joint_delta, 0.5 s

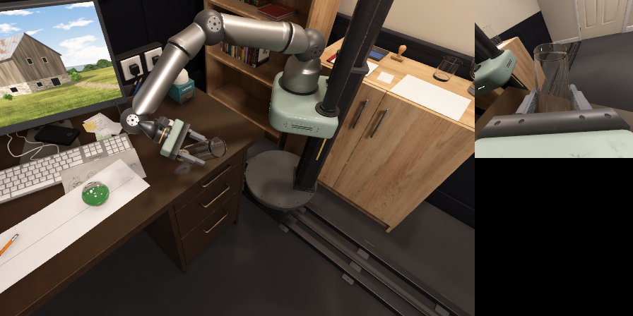R joints -25 72 35 64 14 97 -115, 323 443 818, -92 -1 -39, 10 96 -28, 62. Torso joints 448. Base. Camera 165 989 1418, 7 -67 -74, -98 -17 6

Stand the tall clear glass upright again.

R489467496542496459519490 B500500500
